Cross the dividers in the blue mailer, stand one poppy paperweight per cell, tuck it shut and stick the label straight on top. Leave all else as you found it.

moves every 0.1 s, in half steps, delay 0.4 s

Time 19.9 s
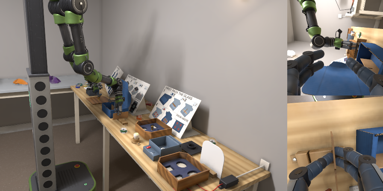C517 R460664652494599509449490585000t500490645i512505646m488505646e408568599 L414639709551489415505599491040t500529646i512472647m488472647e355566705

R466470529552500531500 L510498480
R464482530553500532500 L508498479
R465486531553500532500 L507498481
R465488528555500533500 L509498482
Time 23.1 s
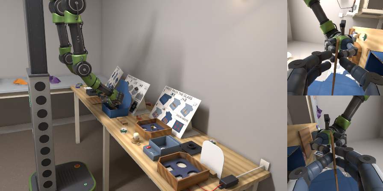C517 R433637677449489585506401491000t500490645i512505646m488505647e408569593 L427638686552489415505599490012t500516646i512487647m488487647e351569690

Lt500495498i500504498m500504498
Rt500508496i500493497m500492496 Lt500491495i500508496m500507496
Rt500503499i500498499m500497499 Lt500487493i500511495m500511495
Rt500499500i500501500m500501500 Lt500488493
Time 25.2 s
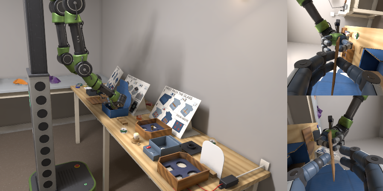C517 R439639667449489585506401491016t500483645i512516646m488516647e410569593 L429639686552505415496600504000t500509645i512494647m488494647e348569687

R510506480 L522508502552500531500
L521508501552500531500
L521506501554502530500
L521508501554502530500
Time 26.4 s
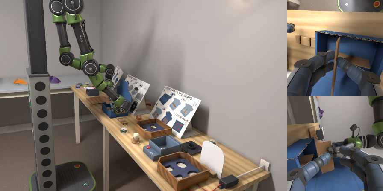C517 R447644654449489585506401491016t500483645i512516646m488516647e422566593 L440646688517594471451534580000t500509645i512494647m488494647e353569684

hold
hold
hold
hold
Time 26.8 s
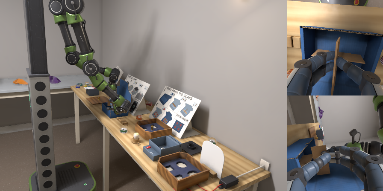C517 R447644654449489585506401491016t500483645i512516646m488516647e422566593 L443652689505599491449511585000t500509645i512494647m488494647e367566682

hold
L499500502
R499500502
L499500502
hold
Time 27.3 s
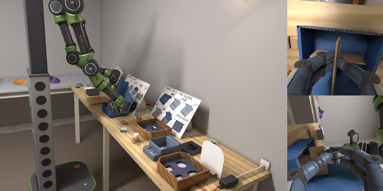C517 R447644654449489585506401491016t500483645i512516646m488516647e422566593 L443653689505599491449510585000t500509645i512494647m488494647e368566682

hold
L497508501497500498500
L497516501493500496500
L497526501493500496500
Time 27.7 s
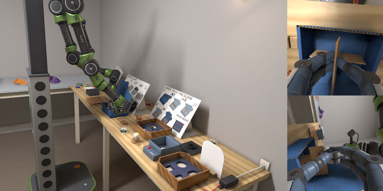C517 R447644654449489585506401491016t500483645i512516646m488516647e422566593 L443653689505599491449510585000t500509645i512494647m488494647e368566682

L497528501
L497528501
L497526501
L498526499
L498528499
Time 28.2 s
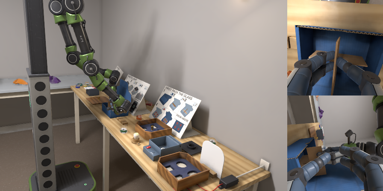C517 R447644654449489585506401491016t500483645i512516646m488516647e422566593 L443656689507599488449514585000t500509645i512494647m488494647e368566682

L498528499
L497528501
L497528501
L497526501
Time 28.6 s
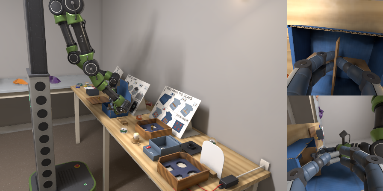C517 R447644654449489585506401491016t500483645i512516646m488516647e422566593 L443661689507599487449514585000t500509645i512494647m488494647e371565682

L500516500
L497508501
hold
hold
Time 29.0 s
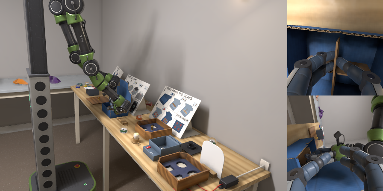C517 R447644654449489585506401491016t500483645i512516646m488516647e422566593 L443667689507599487449514585000t500509645i512494647m488494647e374564682

hold
Lt500494498i500506498m500505498
Lt500501500i500501500m500501500
L498498499t500502500i500498500m500498500
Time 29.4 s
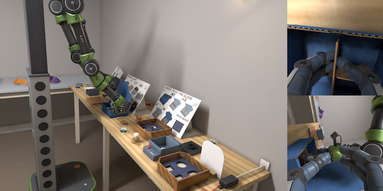C517 R447644654449489585506401491016t500483645i512516646m488516647e422566593 L444669689507599487449514585000t500509645i512494647m488494647e376563682

Lt500502500i500497500m500497500
Lt500503500i500496500m500496500
Lt500507500i500492500m500492500
Lt500505500
hold
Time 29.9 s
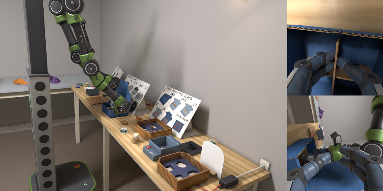C517 R447644654449489585506401491016t500483645i512516646m488516647e422566593 L443669689507599487449514585001t500511645i512493647m488493647e376563682

hold
hold
hold
hold
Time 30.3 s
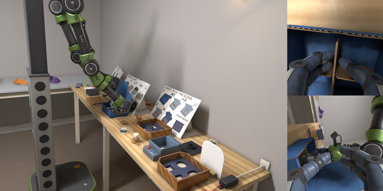C517 R447644654449489585506401491016t500483645i512516646m488516647e422566593 L443669689507599487449514585013t500516645i512487647m488487647e376563682

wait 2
R500486496492498490500t500491500i500509500m500509500 L497484501t500508500i500492500m500492500
R501472491482494480500t500483500i500517500m500517500 L497470501t500517500i500483500m500483500
R500462488476494474500t500476500i500523500m500524500 L496460500t500524500i500476500m500476500
R498454487472492469500i500518500 L492444505
R502444485464490462500t500490500 L490422517503500502500
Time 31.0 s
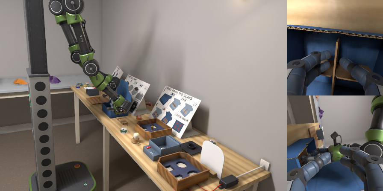C517 R447644654448491585505400492019t500482645i512518646m488517647e420567593 L444668689507599487449514585018t500518645i512483647m488483647e376563682

R506436482458488457500 L483408536507498504500
R507432481456488453500 L474410559510496506500
R504432481456488453500 L464416576513494510500
R504430481456488453500 L461420584514492511500
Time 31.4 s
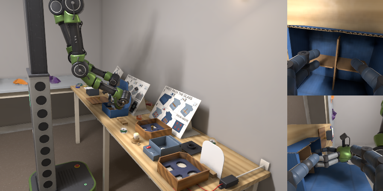C517 R447638652445512582489401508061t500460645i512538647m488539647e406569590 L443660690507599488449514585061t500540645i512462647m488462647e371565682

R503432483455488454500 L462422587514492511500
R503434483455486454500 L467422590516492512500
R503436483455486454500 L476424591516492512500
R503434483456486453500 L488424595514494511500
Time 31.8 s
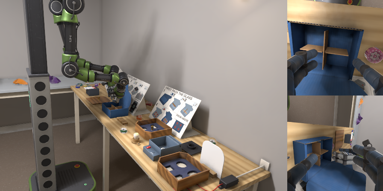C517 R449627648448551569459415532065t500458645i512541646m488541647e392569585 L438644700503600494447507584066t500542645i512459647m488459647e363567684

R501436482456488453500 L502428599515494509500
R501436482455488454500 L515432600514494508500
R501438482455488454500 L524436600514494508500
R500438484455486454500 L531440600513494510500
